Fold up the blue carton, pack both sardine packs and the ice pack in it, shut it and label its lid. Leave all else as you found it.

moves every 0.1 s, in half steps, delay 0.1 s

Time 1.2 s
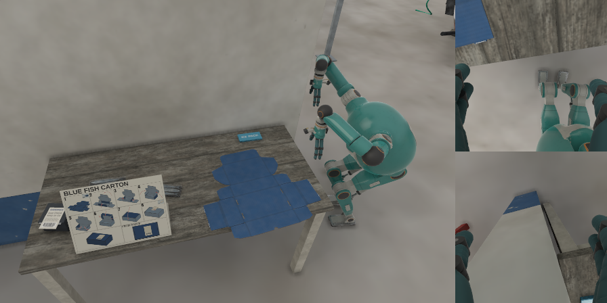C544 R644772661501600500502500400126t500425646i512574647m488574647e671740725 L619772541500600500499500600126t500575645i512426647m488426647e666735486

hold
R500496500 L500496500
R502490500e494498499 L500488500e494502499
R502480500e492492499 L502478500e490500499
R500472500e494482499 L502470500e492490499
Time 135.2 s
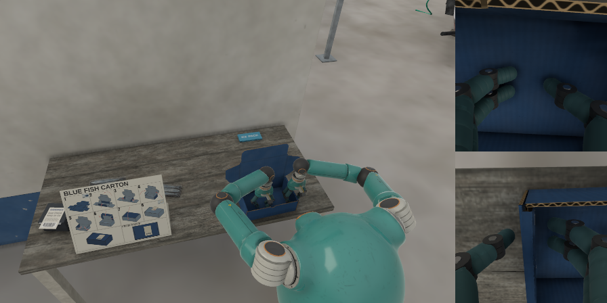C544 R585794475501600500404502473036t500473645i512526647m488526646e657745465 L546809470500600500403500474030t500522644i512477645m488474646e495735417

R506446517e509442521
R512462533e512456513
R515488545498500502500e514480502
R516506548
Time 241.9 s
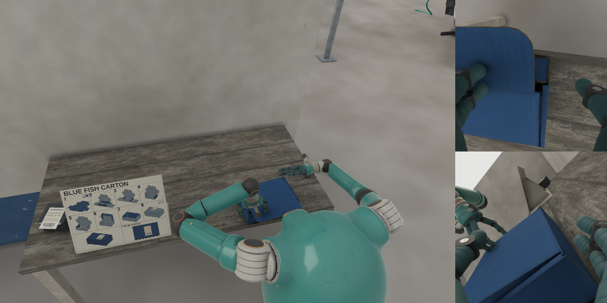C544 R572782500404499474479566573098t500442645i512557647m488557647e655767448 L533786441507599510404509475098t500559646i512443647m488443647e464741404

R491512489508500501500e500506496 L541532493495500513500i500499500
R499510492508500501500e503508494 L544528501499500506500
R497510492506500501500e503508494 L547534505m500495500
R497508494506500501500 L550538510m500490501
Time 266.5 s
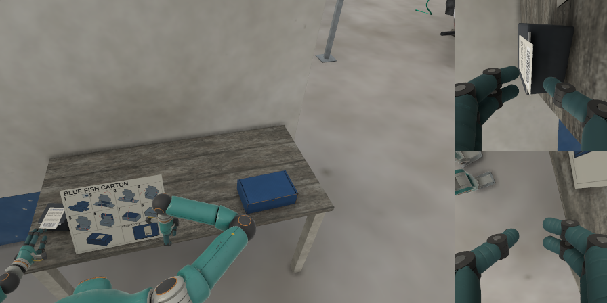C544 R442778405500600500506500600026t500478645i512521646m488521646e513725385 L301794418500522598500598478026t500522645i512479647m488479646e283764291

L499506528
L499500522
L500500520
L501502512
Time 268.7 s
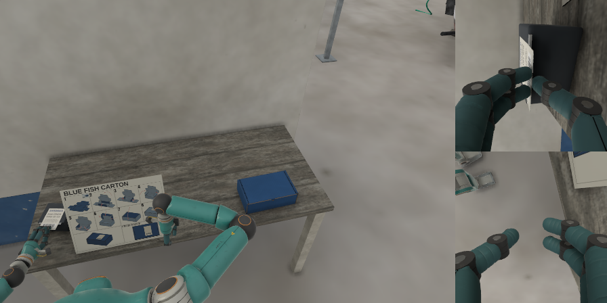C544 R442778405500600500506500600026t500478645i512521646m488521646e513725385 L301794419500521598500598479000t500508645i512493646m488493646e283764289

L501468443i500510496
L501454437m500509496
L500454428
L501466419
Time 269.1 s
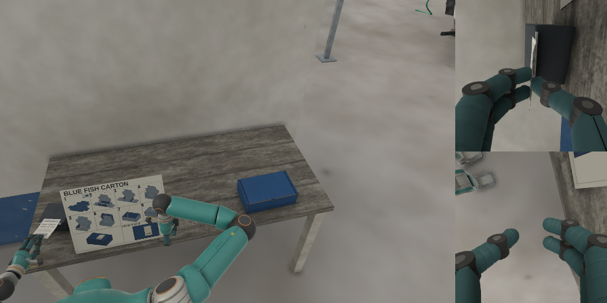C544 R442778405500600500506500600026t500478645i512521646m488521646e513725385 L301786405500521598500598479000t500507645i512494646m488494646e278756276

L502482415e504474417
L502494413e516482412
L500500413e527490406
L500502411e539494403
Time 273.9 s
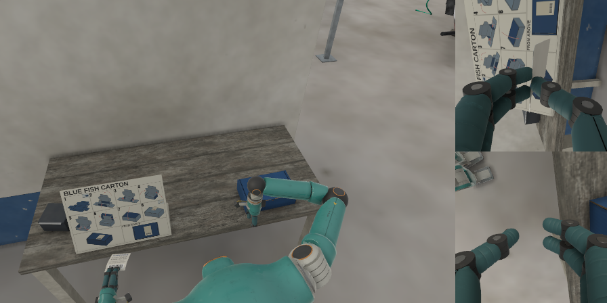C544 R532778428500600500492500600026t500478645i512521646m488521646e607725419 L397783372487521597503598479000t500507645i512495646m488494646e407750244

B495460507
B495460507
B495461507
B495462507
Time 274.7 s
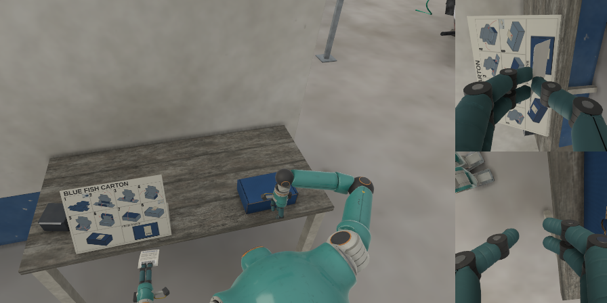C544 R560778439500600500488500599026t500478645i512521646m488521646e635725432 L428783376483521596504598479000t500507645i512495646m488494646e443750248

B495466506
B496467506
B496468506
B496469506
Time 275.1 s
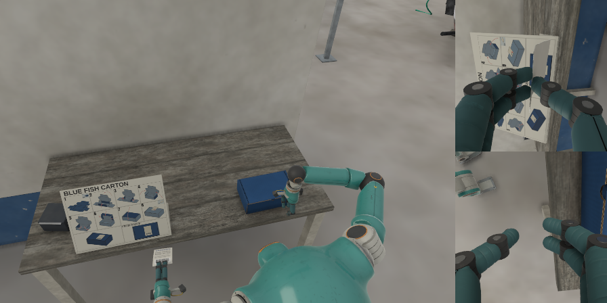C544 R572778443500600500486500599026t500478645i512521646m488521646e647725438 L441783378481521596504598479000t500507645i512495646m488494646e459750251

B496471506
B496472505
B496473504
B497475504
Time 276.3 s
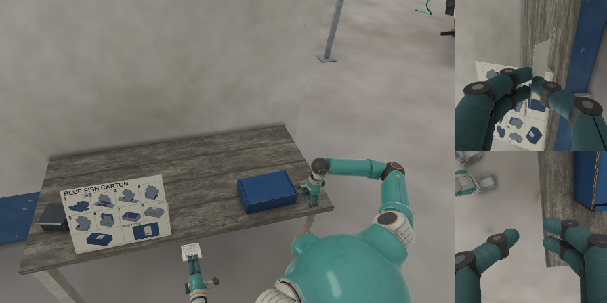C544 R597778454500600500482500598026t500478645i512521646m488521646e671725451 L468783384477521595505598480000t500507645i512495646m488494646e489750257

B499490502
B499492502
B499494501
B499496500
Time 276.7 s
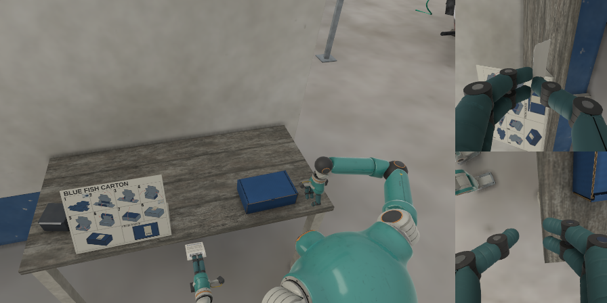C544 R600778455500600500482500598026t500478645i512521646m488521646e674725453 L472783385477521595505598480000t500507645i512495646m488494646e493750258

hold
hold
hold
hold
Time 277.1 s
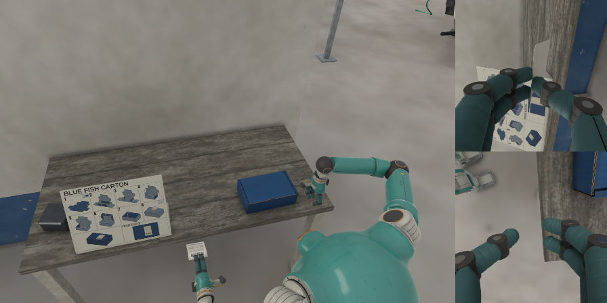C544 R601778455500600500482500598026t500478645i512521646m488521646e674725453 L472783385477521595505598480000t500507645i512495646m488494646e494750258

hold
R494498537 L528492535
R487496574500498500500 L555486572
R484496590 L564486585
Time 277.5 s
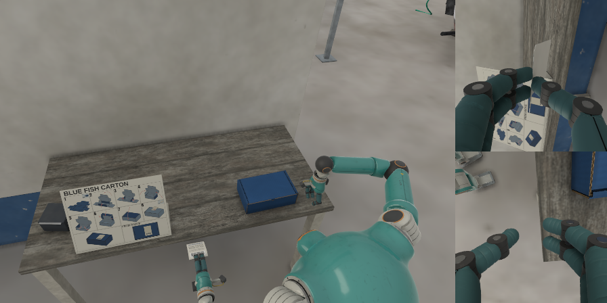C544 R599777463500600500481500598026t500478645i512521646m488521646e672725453 L478781392477521595505598480000t500507645i512495646m488494646e486750265

R486496590500498500500 L564488581
R486494588 L564486579498502500500
R486492586502496500500 L564484581e468546604
R486494586 L564484583e483554611
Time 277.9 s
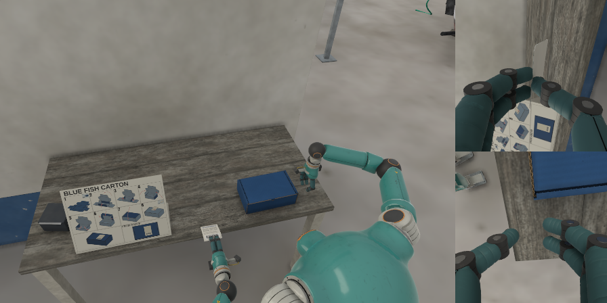C544 R596776483500600500479500598026t500478645i512521646m488521646e664725456 L492778410478522595505598479000t500507645i512495646m488494646e478760285

R484496588 L564484583498500498500t500491496i500510494e497558613
R484496588500498500500 L566486583e512558615
R487494582 L566484583e521552614
R494496549 L564486581e527544614
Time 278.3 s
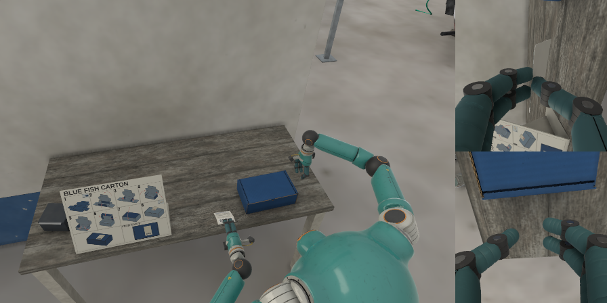C544 R593775500500600499478501598026t500478645i512521646m488521646e652723459 L505776426478523595505597478000t500507645i512495646m488494646e480772311

R498498516 L564486581
L564486581498502498500
L566484583
L568486579e548512603
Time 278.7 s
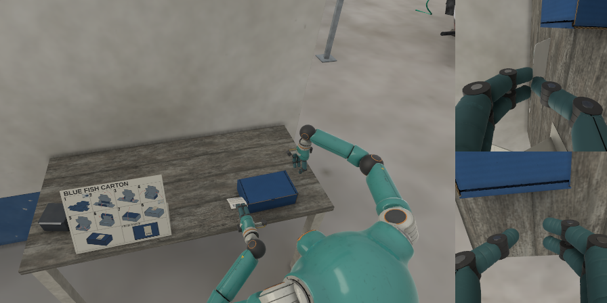C544 R592775504500600500478500598026t500478645i512521646m488521646e651723459 L519772444479524595505597477000t500507645i512495645m488494646e489779335

L571490572e551506595
L582494565e563504587
L589498556498502500500
L591500552
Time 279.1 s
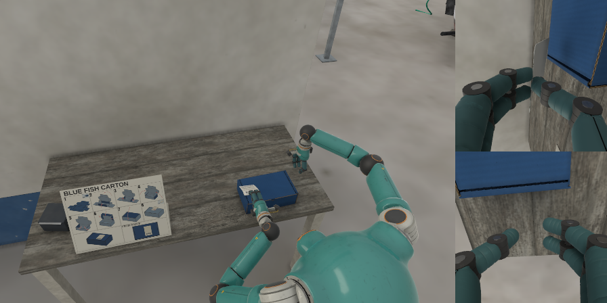C544 R592774504500600500478500598026t500478645i512521646m488521646e651723459 L536771460479524595505597476000t500507645i512495645m488494646e502781354

L591500552498500498500e574498566
L593500552498500498500e574490566
L586500546e569486554
L554500528
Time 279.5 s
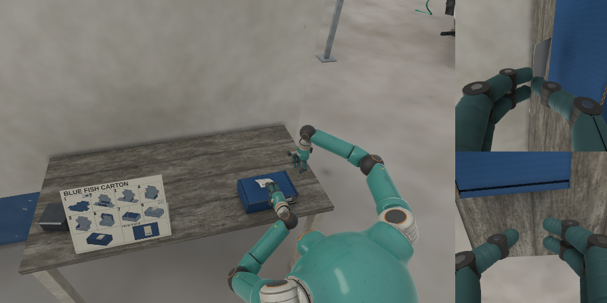C544 R592775504500600500478500598026t500478645i512521646m488521646e651723459 L558771472480526594505597475000t500507645i512495645m488494646e518779368

L519500508500502500500
hold
hold
hold
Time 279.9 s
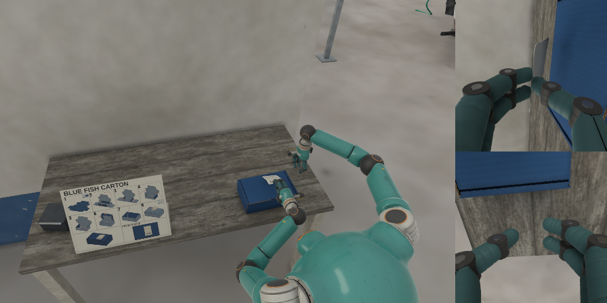C544 R592775504500600500478500598026t500478645i512521646m488521646e651723459 L561771473480526595505597475000t500507645i512495645m488494646e520778369

hold
L498500500
hold
Li500509496m500510495
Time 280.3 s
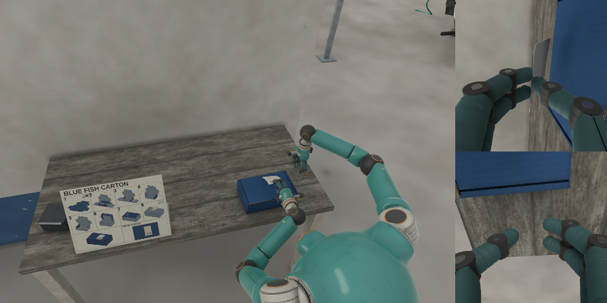C544 R592775504500600500478500598026t500478645i512521646m488521646e651723459 L560771473480526595505597475000t500507645i512495645m488494646e520778369

hold
hold
L500518504500498500500
L501536506500496500500
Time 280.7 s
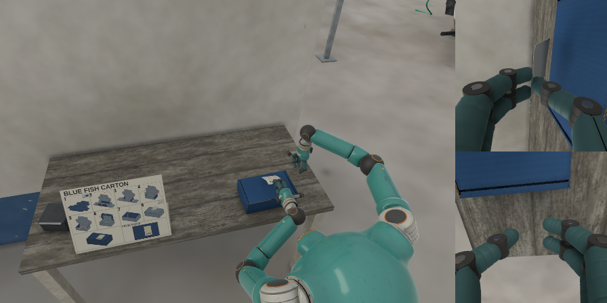C544 R592775504500600500478500598026t500478645i512521646m488521646e651723459 L560771473480526595505597475000t500507645i512495646m488495646e520779368

L501540506500496500500
R494500499 L501536506498496500500
R463502490500498500500 L500530502490496497500
R429504482 L500520500483498494500
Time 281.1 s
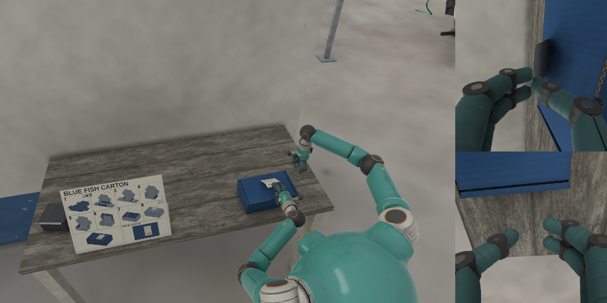C544 R589775503500600500477500597026t500478645i512521646m488521646e649723460 L561780474477529593507596472000t500507645i512495646m488495646e523780367

R413506480500498500500 L500514498479500494500
R411506480502496500500 L500512498477500495500
R415512480 L502514500477500495500e502488518
R415518478500498502500 L500514500477500495500
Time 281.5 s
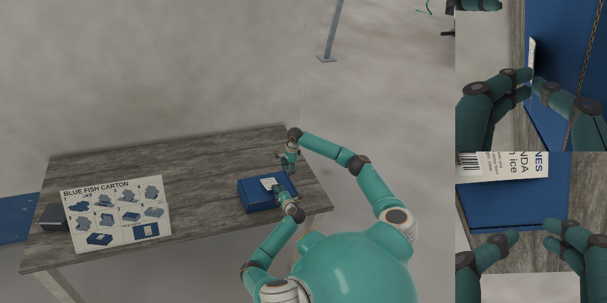C544 R570776499500600500475500597026t500478645i512521646m488521646e633725459 L561784474478545587511589457000t500507645i512495646m488495646e525778370

R419528479500498500500 L498514500477500495500
R427530482500498500500 L500512500479500494500
R454522489 L500508500487500495500
L500504498496500498500
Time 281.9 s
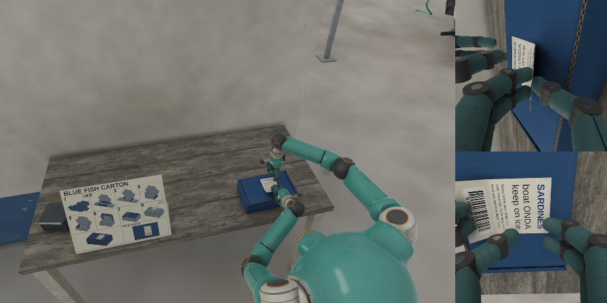C544 R556782495500600500474500597026t500478645i512521646m488521646e619727456 L561786474480557580513582445000t500507645i512495646m488495645e526777373

R500500500
hold
R500502500 L500498500t500493497i500507497m500507497
R500510500 L500494500t500498499i500503499m500502499
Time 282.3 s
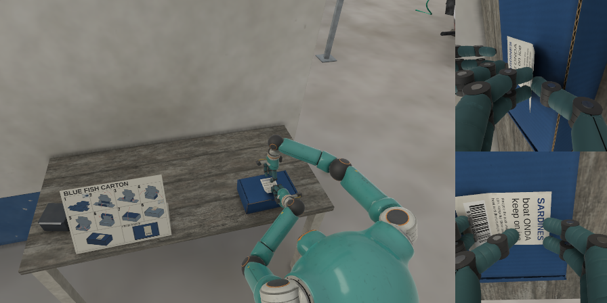C544 R555782495500600500474500597026t500478645i512521646m488521646e619727456 L561787474480557580514582444000t500508645i512495646m488495645e526777373

R500520500 L500492500t500501500i500499500m500499500
R500524500 L500494500t500502500i500498500m500498500
R500524500 Lt500503500i500496500m500496500
R502520500 Lt500504500i500495500m500495500
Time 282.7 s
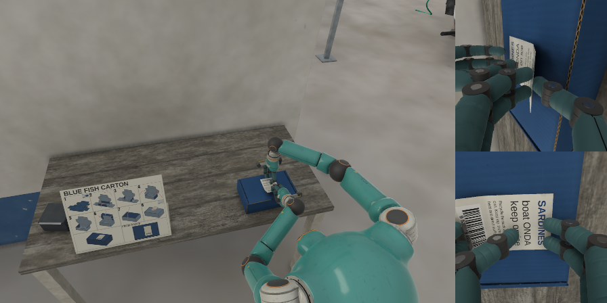C544 R555786495500600500474500597026t500478645i512521646m488521646e618729456 L561785474481557580514582444000t500509645i512494646m488493646e526776373

R502516500 Lt500508500i500492500m500493500
R500512500 Lt500508500m500494501
Lt500506499i500495501m500495501
Li500497501
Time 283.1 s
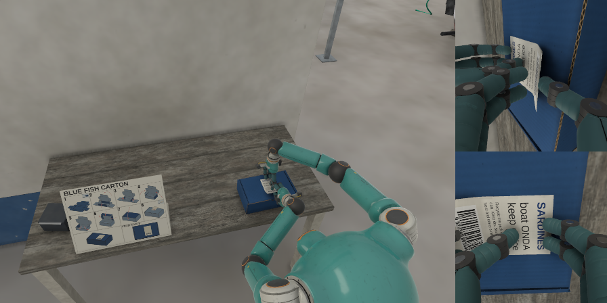C544 R555788495500600500474500597025t500478645i512520646m488520646e618730456 L561785474480557580514582444015t500519646i512486646m488487646e526776373

Ri500502501m500502501
L502498496t500499499
L504494483t500498499
L508490467t500497499
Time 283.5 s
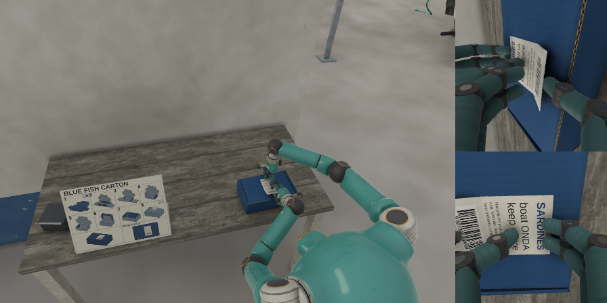C544 R555788495500600500474500597025t500477646i512519646m488519646e619730456 L561785473480557580514582445019t500521646i512485647m488485646e526777373

Ri500504502m500504502 L511490456t500496499
R502506500e502494502 L513484456498500500500
R504490496i500505502 L512468462494500499500t500495499
R507474487m500505502 L505454473492500497500t500498500
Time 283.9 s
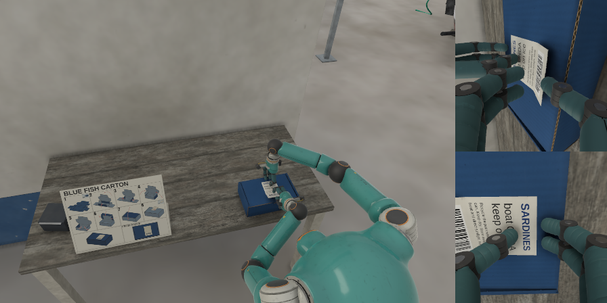C544 R555788494500600500474500597026t500477646i512520647m488520647e619729456 L563783465480558579514582444016t500518645i512485647m488485646e526779370

R509474471i500501500m500501500 L489450475490498497500e496486517
R511490456i500499499m500499499 L474458471490498497500e485486512
R511510456i500498499 L462468468490500497500
R508518465 L461474472490500499500
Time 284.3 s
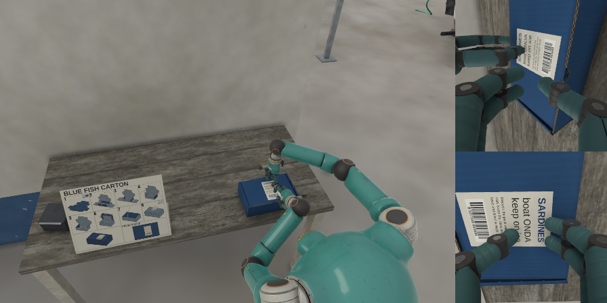C544 R558785487500600500474500597027t500478645i512522647m488522647e626729458 L559773459482564575516577438015t500517645i512485647m488485646e523777372

R506524479 L474486483
R503522494 L491494495498500500500
R500514500
hold
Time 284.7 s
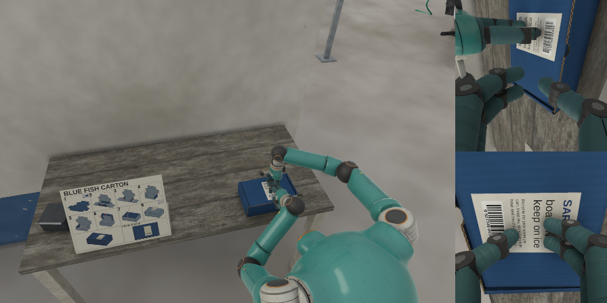C544 R558788484500600500475499597026t500478645i512521646m488521646e628732457 L555770455482567572516575435015t500517645i512485647m488485646e522776372

hold
R502502500
R510476501i500501501
R517450504
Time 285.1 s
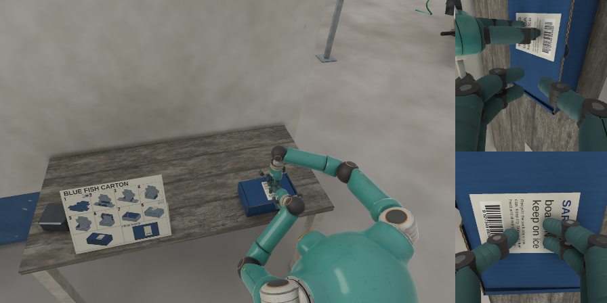C544 R559787484500600500474500597026t500478645i512521647m488521646e629731458 L555771455482567572516574435015t500517645i512485647m488485646e522777372

R511456505
R506484499
hold
hold
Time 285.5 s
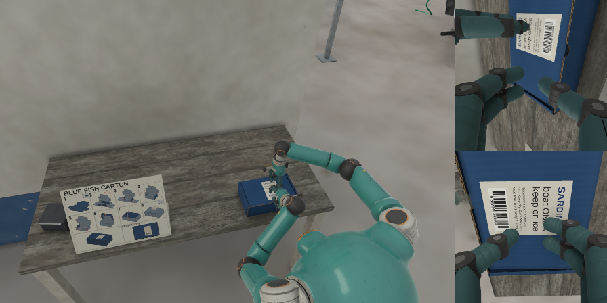C544 R561781484500600500474500597027t500478645i512522647m488521647e630729458 L555770455482567572516574435015t500517645i512485647m488485646e522776372

R492506481
R486514463
R488528463
R491536477
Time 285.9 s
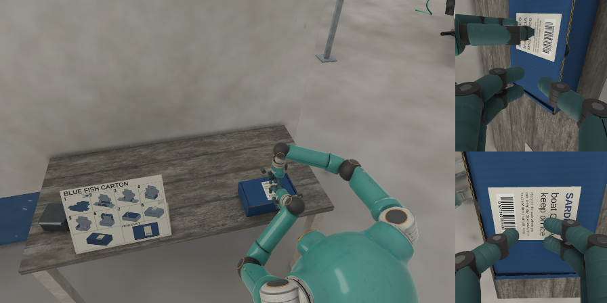C544 R559784478500600500474500597027t500478645i512522647m488521647e630731458 L555770455482567572516574435015t500517645i512485647m488485646e522776372

R495532489
R500522496
R502512500
R502508500500500500500
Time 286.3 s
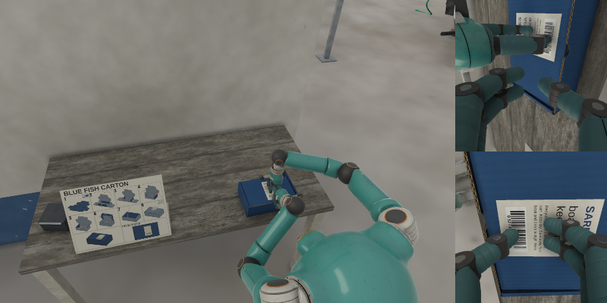C544 R558788477500600500474500597026t500478645i512521647m488521647e630733457 L555770455482567572516575435015t500517645i512485647m488485646e522776372

hold
hold
R500474500
R502448500
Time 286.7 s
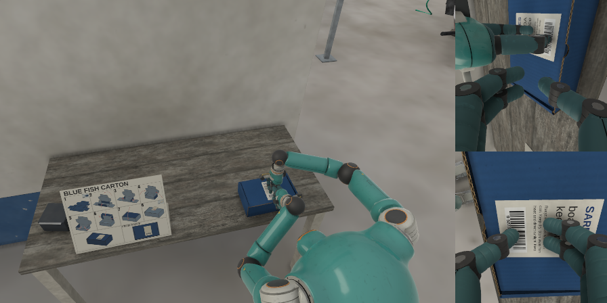C544 R558788477500600500474500597026t500478645i512521647m488521646e630733457 L555771455482567572516574435015t500517645i512485647m488485646e522777372

R500454500
hold
L500502500
hold
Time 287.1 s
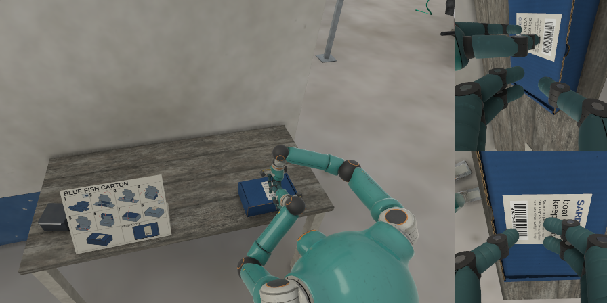C544 R558781477500600500474500597027t500478645i512522647m488521647e630730458 L555770455482567572516574435015t500517645i512485647m488485646e522776372

R504494502t500496500i500504500m500504500 L500500498t500505500i500495500m500495500
R532470498t500487500i500512500m500512500e533480508 L503494490t500513500i500487500m500487500
R564446495t500486500i500514500m500514500 L506486481t500520500i500480500m500480500
R583444486 L510482479i500484500
